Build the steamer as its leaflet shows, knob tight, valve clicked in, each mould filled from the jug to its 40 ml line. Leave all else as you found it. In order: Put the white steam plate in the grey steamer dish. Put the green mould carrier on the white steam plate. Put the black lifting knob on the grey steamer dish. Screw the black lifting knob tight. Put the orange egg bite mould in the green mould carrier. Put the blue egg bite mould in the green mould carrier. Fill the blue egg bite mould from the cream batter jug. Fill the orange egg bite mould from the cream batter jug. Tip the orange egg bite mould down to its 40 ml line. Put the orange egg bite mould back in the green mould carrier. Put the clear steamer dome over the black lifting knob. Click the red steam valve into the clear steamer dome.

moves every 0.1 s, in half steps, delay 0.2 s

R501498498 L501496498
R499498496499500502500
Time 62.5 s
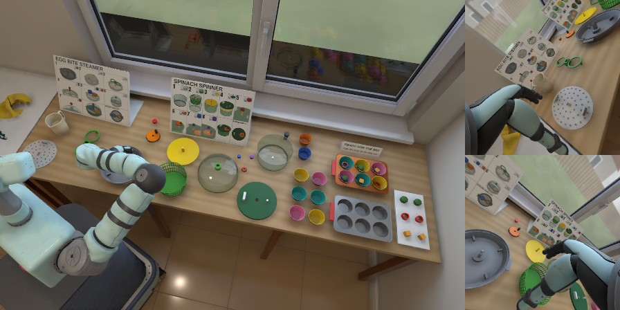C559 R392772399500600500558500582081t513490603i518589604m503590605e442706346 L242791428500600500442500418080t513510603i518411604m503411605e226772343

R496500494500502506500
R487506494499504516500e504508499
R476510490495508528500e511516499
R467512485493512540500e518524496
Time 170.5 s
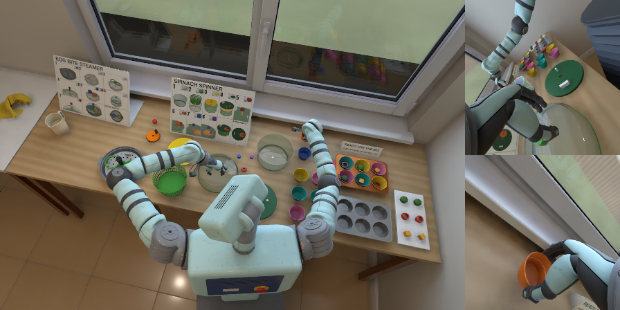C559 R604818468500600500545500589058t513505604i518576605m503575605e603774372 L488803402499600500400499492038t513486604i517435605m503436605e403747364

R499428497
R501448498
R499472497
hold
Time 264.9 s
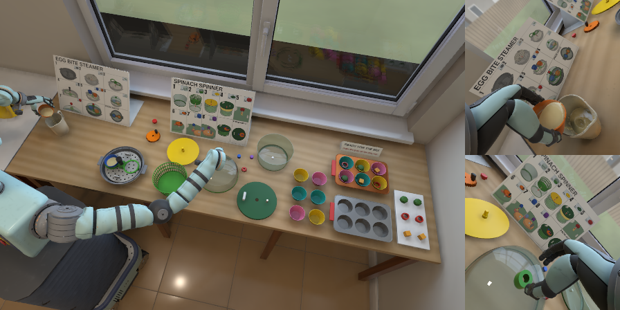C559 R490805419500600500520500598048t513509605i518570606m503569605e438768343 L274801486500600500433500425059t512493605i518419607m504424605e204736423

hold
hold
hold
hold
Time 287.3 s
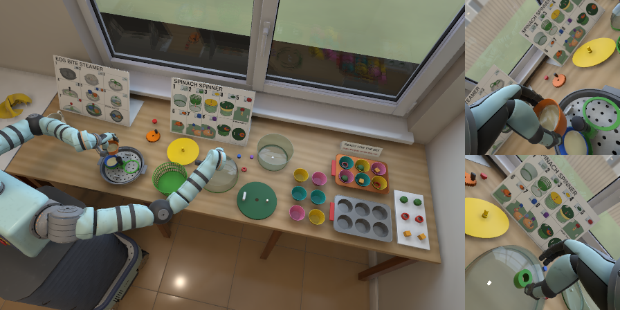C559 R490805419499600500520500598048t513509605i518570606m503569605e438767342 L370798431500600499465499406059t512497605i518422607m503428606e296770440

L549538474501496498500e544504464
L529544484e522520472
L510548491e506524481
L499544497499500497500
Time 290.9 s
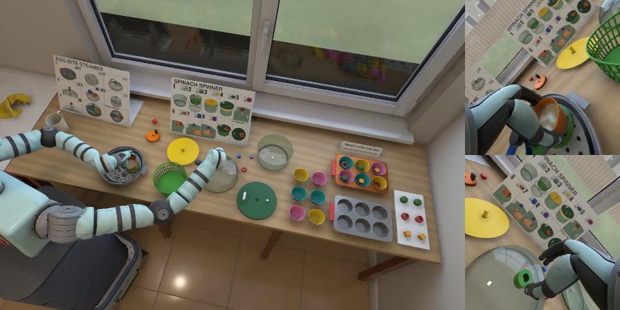C559 R490805419499600500520500598048t513509605i518570606m503569605e438767342 L385820422504600505470506405058t513496605i518422607m504428606e308775429

L496506501
L496508499
L497506497
L496504499
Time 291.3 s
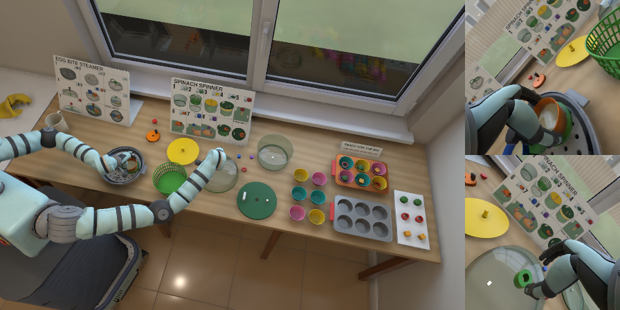C559 R490805419499600500520500598048t513509605i518570606m503569605e438767342 L384822422504600505471506405058t513496605i518422607m504428606e307776429

L496502499
L498500499
L498498499
hold
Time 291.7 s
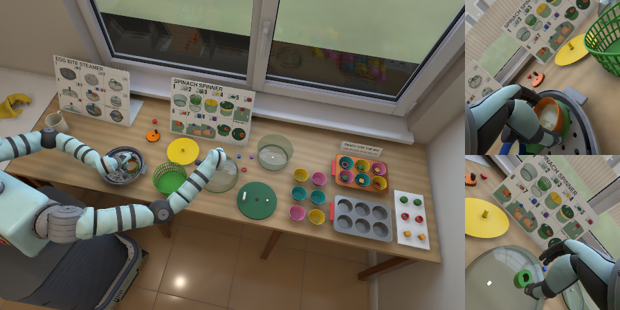C559 R490805419499600500520500598048t513509605i518570606m503569605e438767342 L384824422504600505471506405058t513496605i518422607m504428606e307777429

hold
Lt499493500i500501499m500507499
hold
hold
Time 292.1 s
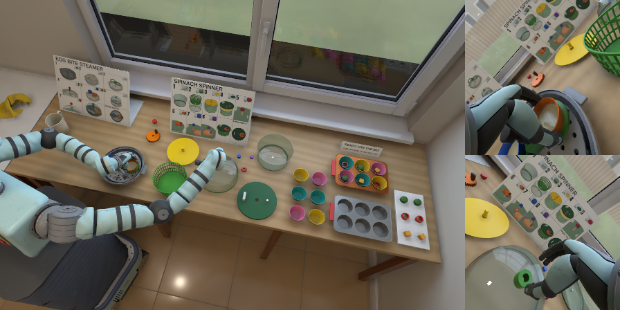C559 R490805419499600500520500598048t513509605i518570606m503569605e438767342 L384825422504600505470506405058t513496605i518422607m504428606e307777428

Lt500492500i500501500m500508499
hold
Lt500493500m500507499
Lt500497500m500503500
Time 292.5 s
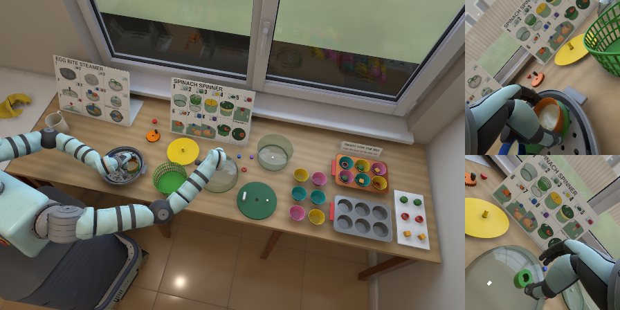C559 R490805419499600500520500598048t513509605i518570606m503569605e438767342 L384825422504600505470506405057t513496604i518424606m504428606e307777429

Lt500501500i500499500m500499500
Lt500501500i500498500
Lt500502500i500497500m500498500
Lt500503500i500496500m500498500
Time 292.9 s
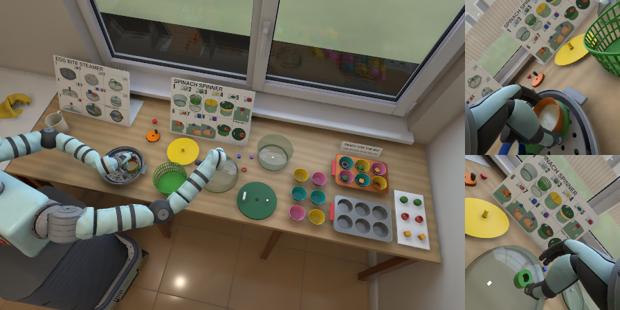C559 R490805419499600500520500598048t513509605i518570606m503569605e438767342 L384825422504600505470506405058t513497604i518424606m503427606e307777429

Lt500504500i500495500m500496500
Lt500509500i500493499m500489500
Lm500491500
Lt500504500i500498500
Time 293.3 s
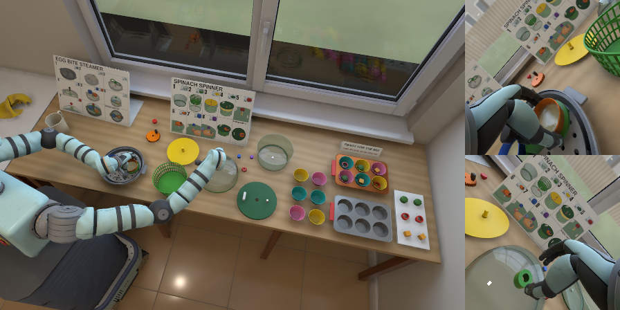C559 R490805419499600500520500598048t513509605i518570606m503569605e438767342 L384824422504600505470506405067t513501604i518417606m503423606e307777429

Li500501500
Lt500499500
hold
hold
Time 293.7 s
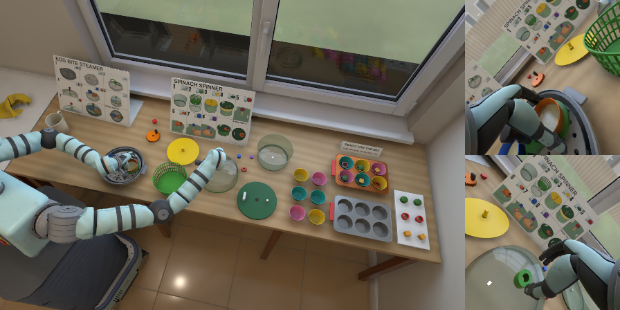C559 R490805419499600500520500598048t513509605i518570606m503569605e438767342 L384825422504600505470506405078t513507604i518416606m503416606e307777429

hold
L497474501
L499450510e504478514
L502450539e499468523
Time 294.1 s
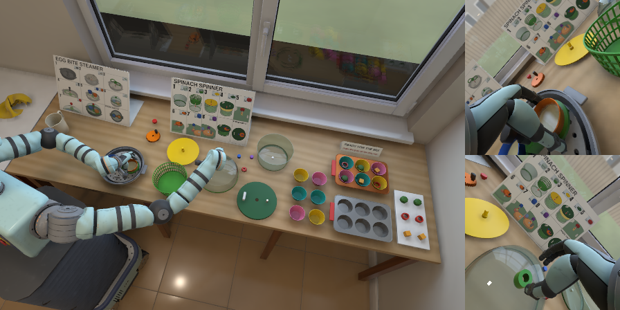C559 R490805419499600500520500598048t513509605i518570606m503569605e438767342 L384825422504600505470506405076t513506604i518419607m503416606e307777429

L504456569497498501500e493464527
L497462585495498503500
L482468591
L464472587497500501500
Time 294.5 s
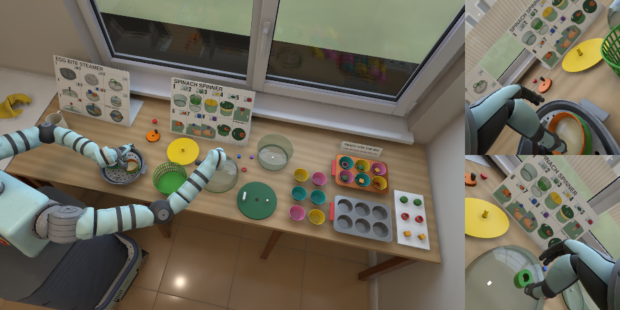C559 R490805419499600500520500598048t513509605i518570606m503569605e438768342 L385815431504600505471505404076t513506604i518419607m503416606e306771433

L448474580497500503500
L440476571497500503500
L439478562
L450484549497500501500
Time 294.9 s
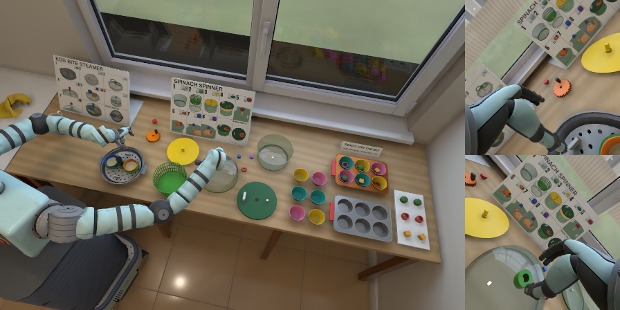C559 R490805419499600500520500598048t513509605i518570606m503569605e438768342 L377809452501600501471501404076t513506604i518419607m503416606e293766443

L464488532e470488515
L480492516
hold
hold
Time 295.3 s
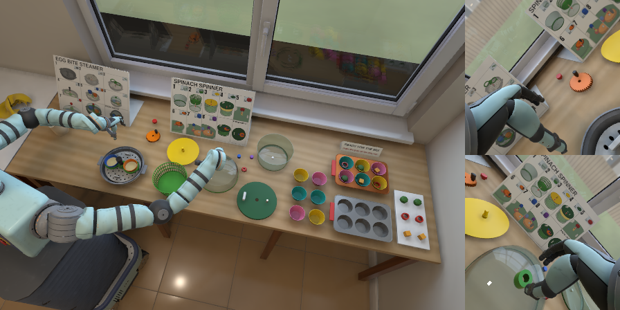C559 R490805419499600500520500598048t513509605i518570606m503569605e438768342 L368806462501600500471500404076t513506604i518419607m503416606e285764447

hold
hold
B500499500
B502493500
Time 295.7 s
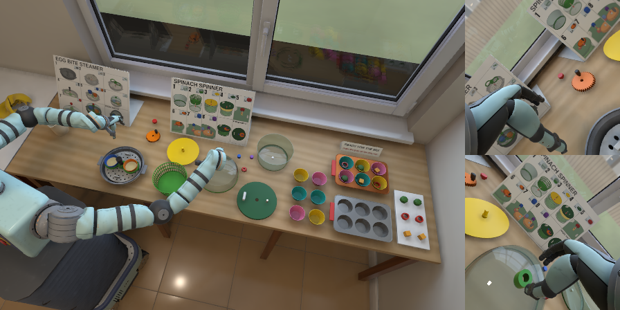C559 R490805419499600500520500598048t513509605i518570606m503569605e438768342 L368806462500600500471500404076t513506604i518419607m503416606e285764447

B505482501
B508469501
B510458501
B513449501
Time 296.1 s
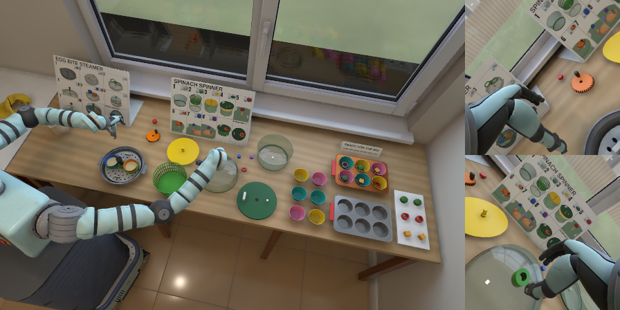C559 R492804418500600500520500598048t513509605i518570606m503569605e442768342 L370806461501600499471500404076t513506604i518419607m503416606e289764446

B515443502
B515441502
B515442501
B514445501
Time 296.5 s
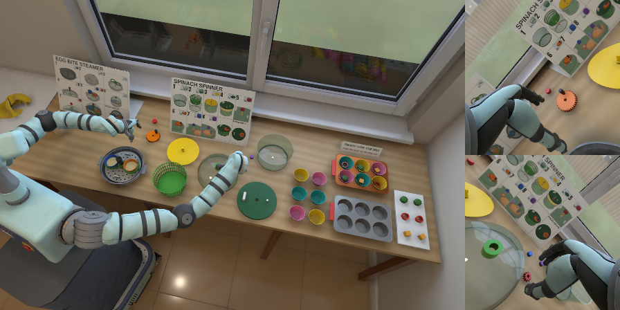C559 R515805414499600500520500598048t513509605i518570606m503569605e463768338 L392806456500600500471500404076t513506604i518419607m503416606e310764441

B512451501
B510460501
B507472501
B504485501
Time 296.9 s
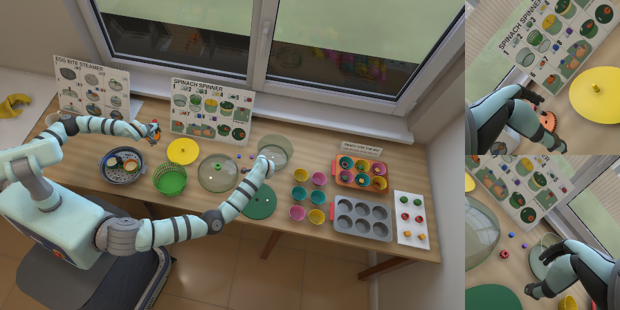C559 R539806409499600500519500598048t513509605i518570606m503569605e487768332 L416806451500600500472500404076t513506604i518419607m503416606e333764436

hold
hold
hold
hold
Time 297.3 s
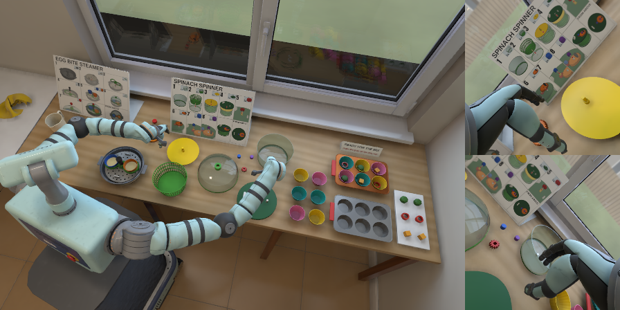C559 R546805408499600500519500598048t513509605i518570606m503569605e495768331 L424806450500600500472500404076t513506604i518419607m503416606e341764434

hold
hold
hold
hold
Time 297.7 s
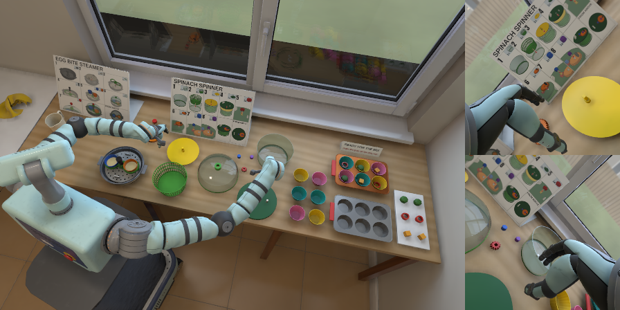C559 R546805408499600500519500598048t513509605i518570606m503569605e495768331 L424806450500600500472500404076t513506604i518419607m503416606e342764434

hold
hold
R472496503500496500500 L489504520500506500500t500494500i500498498m500504499
R442496508500494500500 L478512545500512500500t500489500i500504498m500509499
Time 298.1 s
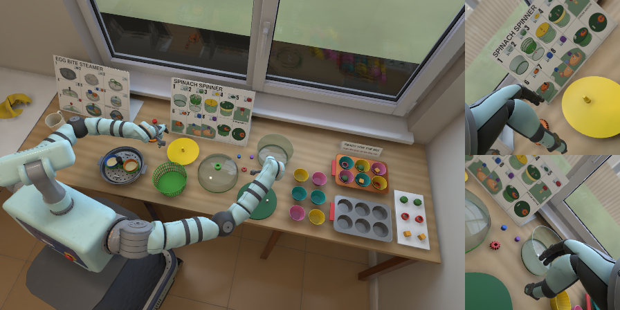C559 R546805408500600500519500598048t513509605i518570606m503569605e495768331 L423806450500600500472500404076t513506604i518419607m503416606e341764434

R418496512500490500500 L465520566500518500500t500488500i500505499m500511500
R399496517500488500500 L459524579501522498500t500489500i500505498m500512500
R392496519500486500500 L456526587501522498500t500495500i500507499m500511500
R393496517500486500500 L455526588500522500500t500496500i500510500m500505500
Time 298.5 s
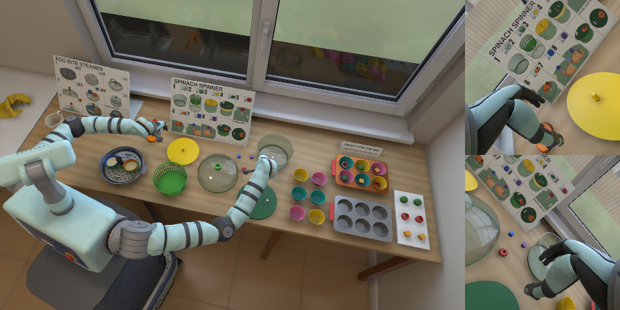C559 R536805410500600500515500599048t513509605i518570606m503569605e495772326 L420809459500600499464499407060t513496605i518424606m503424605e335765435

R393498517499486502500 L458526587500524500500t500496500i500505500m500503500
R393498517499486502500 L458526587503524499500i500504500
R395498517499486502500 L459526585503522499500m500502500
R401496517502488501500 L461524580501520498500m500501500
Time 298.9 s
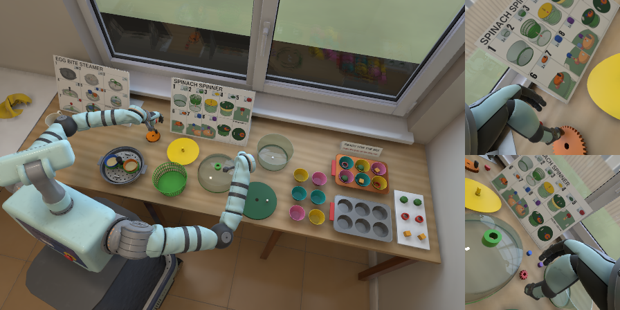C559 R513805414501600500505500600048t513509605i518570606m503569605e494776322 L411816478500600499448499414044t513490605i518432605m503433605e327765436

R422496514502490501500 L469518561501516498500t500497500i500502500m500501500
R445498507499492502500 L478512541502512501500t500499500i500501500
R470496502 L489504520
hold
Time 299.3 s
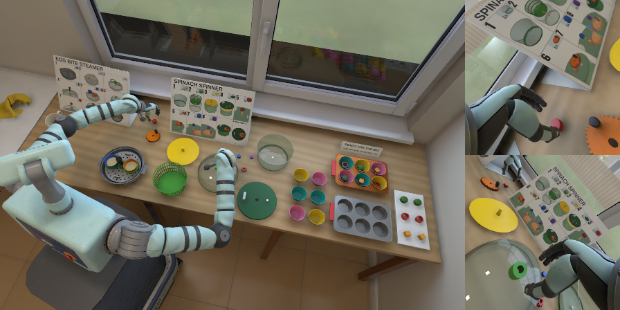C559 R493805418501600500496500600048t513509605i518570606m503569605e492779324 L403822495500600499436500423040t513487605i517434605m503435605e327766436

Lm500499500
hold
hold
hold
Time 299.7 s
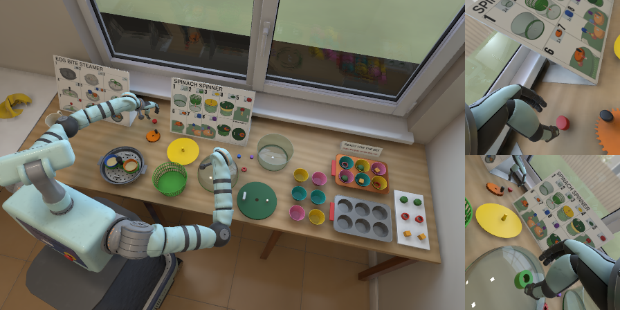C559 R489805419500600500494500600048t513509605i518570606m503569605e492779325 L402822498500600500434500425039t513487605i517435605m503435605e329766436

R501498498
L501496496
hold
hold
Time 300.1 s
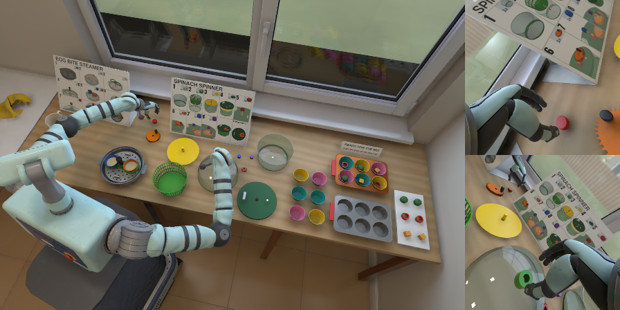C559 R489805419500600500494500600048t513509605i518570606m503569605e492779325 L402823498500600500434500425039t513487605i517435605m503434605e329766436

hold
R499514497 L497514495
R497532497 L498532493501502498500
R497534497e485526499 L497534495
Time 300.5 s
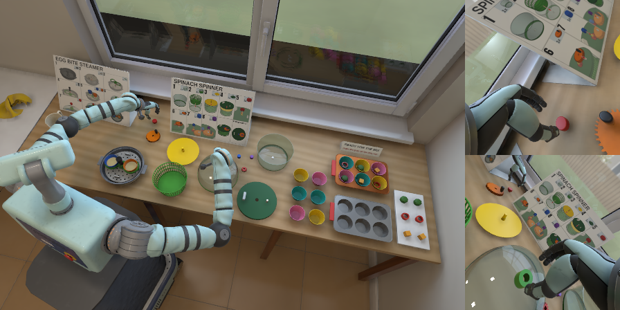C559 R489805419500600500494500600048t513509605i518570606m503569605e492779325 L402822498500600500434500425039t513487605i517435605m503434605e329766436

R499530497 L497530497500500500500
R498528499 L497528497
R499524497 L499522497
R497512497 L497512497
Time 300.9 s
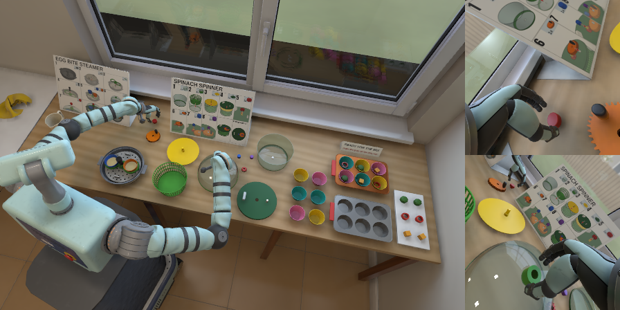C559 R489813418500600500494500600048t513509605i518570606m503569605e489784324 L402830498500600500433500425039t513487605i517435605m503434605e330770434

hold
R498496499 L499496497
Rt500503500i500498500m500497500 Lt500497500i500503500m500503500
Rt500505500i500496500m500495500 Lt500495500i500505500m500505500
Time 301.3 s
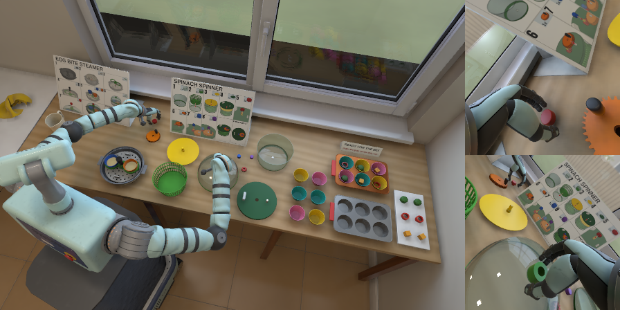C559 R489816418500600500494500600048t513509605i518570606m503569605e488785323 L402834497500600500433500425039t513487605i517435605m503434605e332771433

Ri500496500m500495500 Lt500495500i500505500m500505500
Rt500504500i500495500m500495500 Lt500495500i500505500m500505500
Rt500504500i500495500m500495500 Lt500496500i500505500m500505500
Rt500504500i500494500m500495500 Lt500496500i500505500m500505500
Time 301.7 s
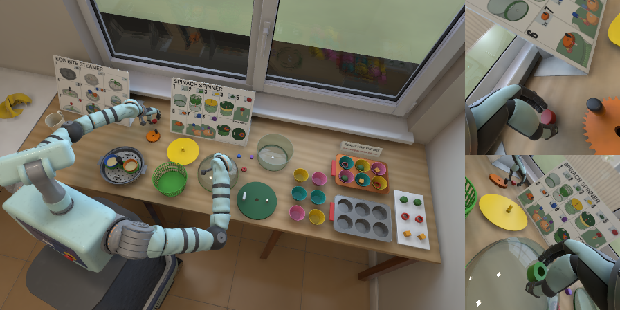C559 R489816418500600500494500600040t513513605i518567606m503565605e488785323 L402834498500600500433500425031t513483605i517439605m503438605e332771433

Rt500504500i500494500m500495500 Lt500495500i500505500m500505500
Rt500499500i500493500m500495500 Lt500495500i500505500m500505500
Rt500499500i500493500m500495500 Lt499500500i500501500m500505500
Rt500504499i500497499m500499499 Lt500496499i500503499m500501500
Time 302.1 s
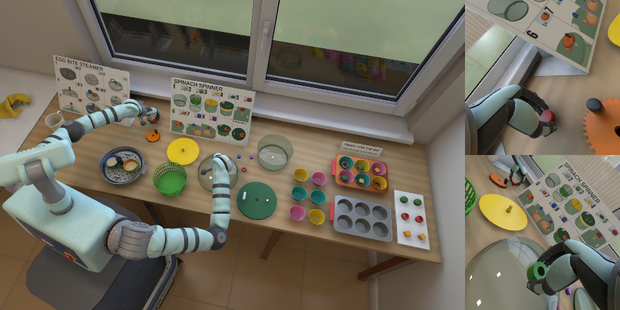C559 R489816418500600500494500600030t513517605i518560606m503559605e488785323 L402834497500600500433500425021t513478605i517444606m503444605e332771433

Rt501513498i500496498m500500499 Lt501489497i500507498m500502499
Rt501519496i500493498m500498499 Lt501482495i500510497m500503498
Rt501518496i499490497m500496499 Lt501482494i500511496m500505497
Ri499488497m500494498 Lt501482495i499512497m500506498
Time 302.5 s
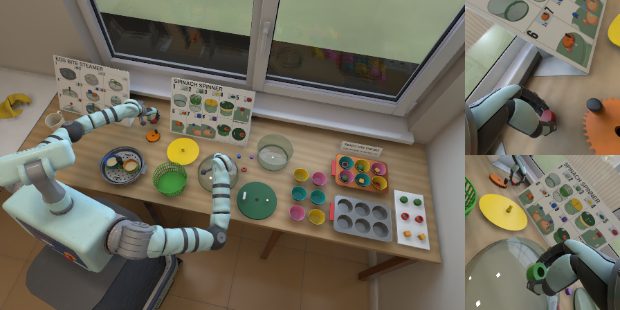C559 R489816418500600500494500600027t513517604i518557605m503557605e488785323 L402834497500600500433500425019t513478605i518446605m503446606e332771433

Rm500493498 Lt502483495i499512496
hold
hold
R496470499 L494470494
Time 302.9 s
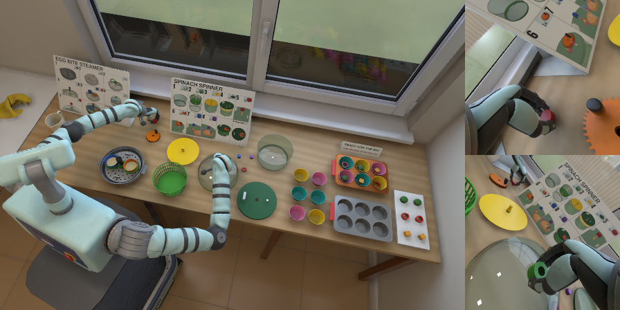C559 R489816418500600500494500600025t513519604i518557605m503557605e488785323 L402834497500600500433500425017t512476605i518446606m503446605e332771433

R494440498 L485444487e461474514
R484418499501498498500 L457444464e423474514
R473404499501496498500 L431458443e393482504
R464396501500494500500 L410466442
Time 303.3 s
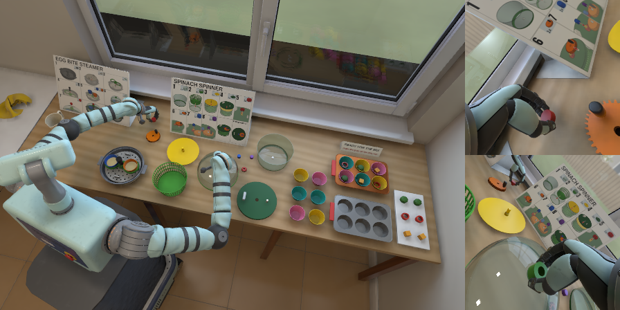C559 R489811418500600500494500600025t513519604i518557606m503557605e490782324 L401828497500600500433500425017t513477605i518446605m503446605e327769435

R458398501500494500500 L400472454
R447406501500492500500 L396476471
R434420503499490502500 L393478485
R417440504499488502500e495474545 L392478495
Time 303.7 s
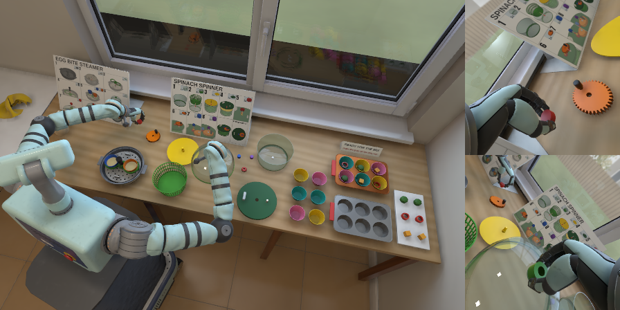C559 R482789419501600500490500600025t513519604i518557606m503557605e494772328 L383820486500600501434501425017t513477605i518446605m503446605e302764434

R404458504500488500500e490484547 L396480503
R398478503500486500500e483494549 L417484504
R395490505499486502500 L440488503
R395496505499486502500 L470490501
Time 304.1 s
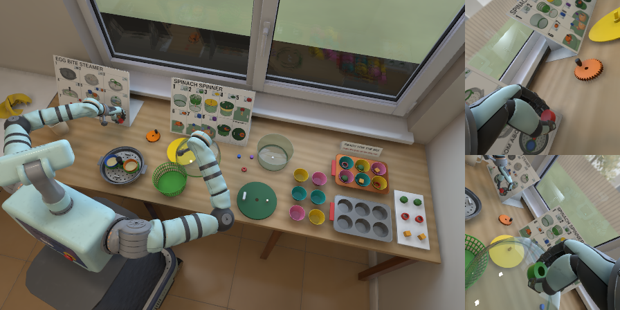C559 R464776420501600500482500598025t513519604i518557606m503557605e495765336 L360816484500600500433501425017t513477605i518446605m503446605e283757428

R396498503500486500500
R396500503502488501500e464508557 L501496498
R396504503501488503500
R396508503499486502500
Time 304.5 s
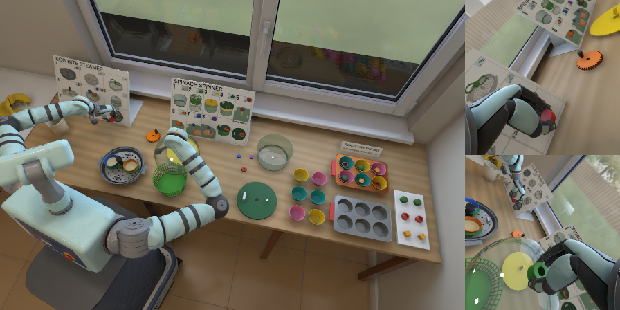C559 R441776421501600500472501596025t513519604i518557606m503557605e490764348 L352815485500600500433500425017t513477605i518446605m503446605e278754426

R396510503500486500500
R398516503501488503500e442518552
R398522502501488503500e438526547
R400524502500486500500e435524543
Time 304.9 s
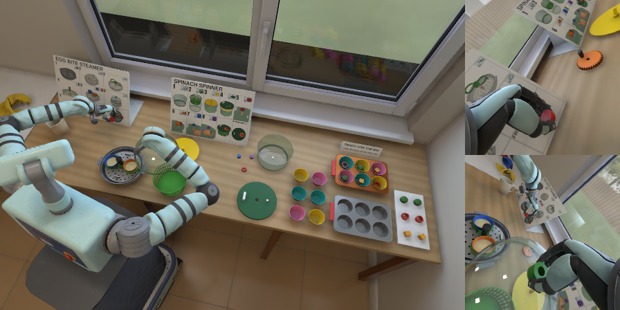C559 R417778423501600500463501593025t513519604i518557606m503557605e480765361 L352815485500600500433500425017t513477605i518446605m503446605e278754426

R400524502500486500500
R399524504501488503500 Lt503483494m501506497
R402526503501488503500
R411530502502488501500
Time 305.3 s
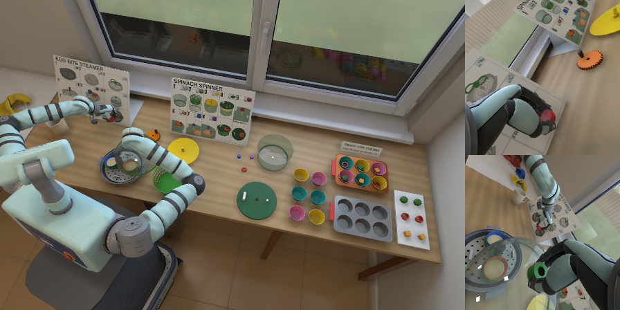C559 R395784424501600499453501589025t513519604i518557606m503557605e465769371 L352815485500600500433500425017t513477605i518446605m503446605e278754426

R423532502502488501500e447512518
R451540500e472506509
R475548498e489516496
R492548497
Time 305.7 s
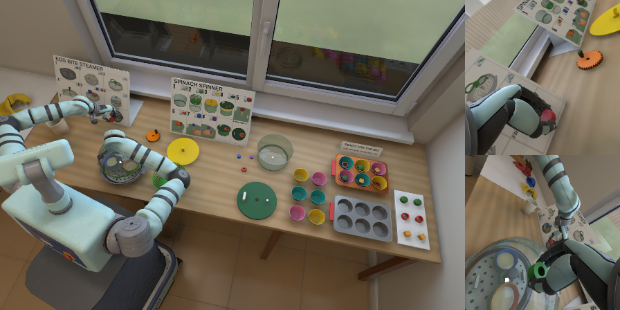C559 R374791425501600500446501584025t513519604i518557606m503557605e451771377 L352815485500600500433500425017t514477604i518446605m504447605e278754426

R501542498
R501524498
hold
hold
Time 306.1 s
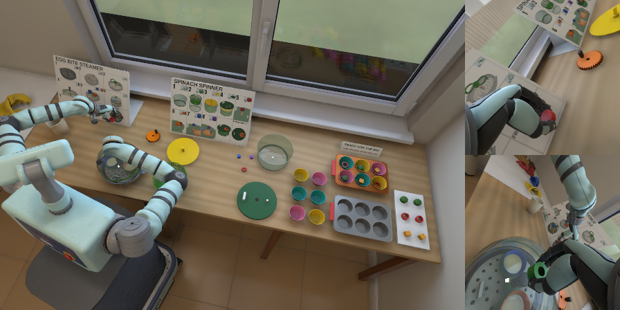C559 R371802425501600500445500584025t513519604i518557606m503557605e449776375 L352815485500600500433500425017t514477604i518446605m504447605e278754426

hold
R503496497
hold
R503496497
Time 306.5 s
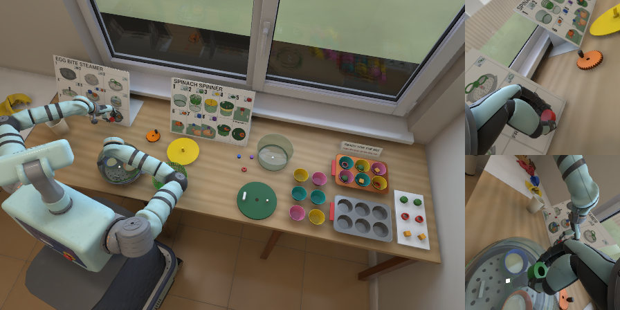C559 R371803425500600500445500584025t513519604i518557606m503557605e449776375 L352815485500600500433500425017t514477604i518446605m504447605e278754426

R504496495 L503496497
R504496495
hold
hold
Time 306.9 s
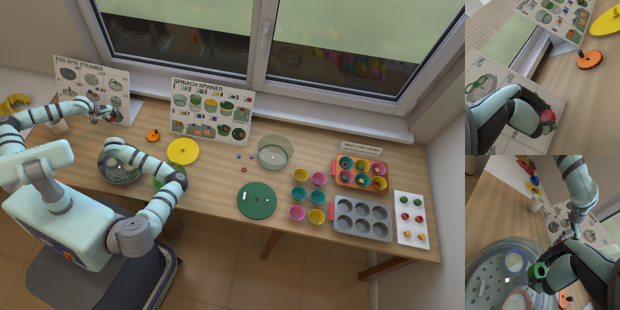C559 R372803425500600500445500584025t513519604i518557606m503557605e450777375 L352815485500600500433500425017t514477604i518446605m504447605e278754426

hold
R498496499
R497498503498500499500
R497502501
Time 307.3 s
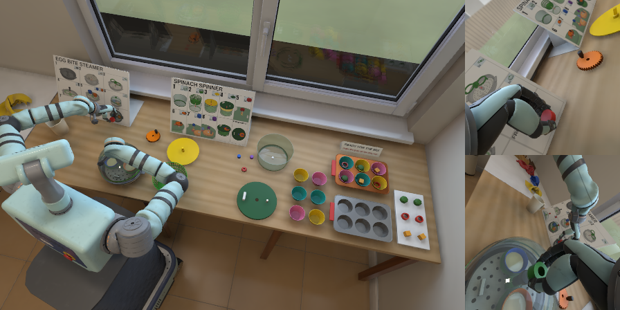C559 R372803425500600500445500584025t513519604i518557606m503557605e450777375 L352815485500600500433500425017t514477604i518446605m504447605e278754426

R500506500
R501508498
R501508496
R501506496
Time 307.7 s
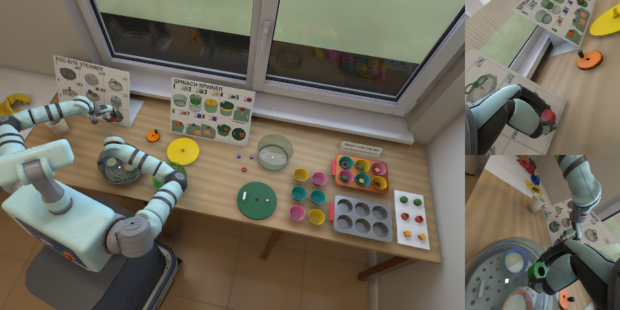C559 R371805426501600499445501584025t513519604i518557606m503557605e449777375 L352815485500600500433500425017t514477604i518446605m504447605e278754426

R501504498
R501504498
R501496498
hold
